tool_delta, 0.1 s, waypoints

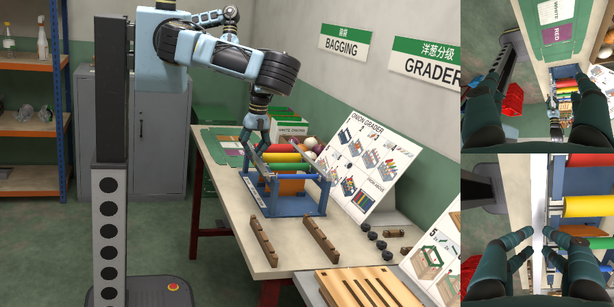R 121 461 1279, 0 100 0, 98 0 20, 11, tips 19 -12 130, 19 15 131, -19 14 131, -19 -13 131. L 11 259 1730, 0 92 -39, 100 0 -1, 112, tips 19 66 131, 19 -66 131, -19 -66 131, -19 66 131. Base. Camera 620, 3 35 94, 100 -10 0

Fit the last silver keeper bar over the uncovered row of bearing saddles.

R504531484501500499490t500525486i500462474m500461473r500536475 L500500500500500500500 B500500500
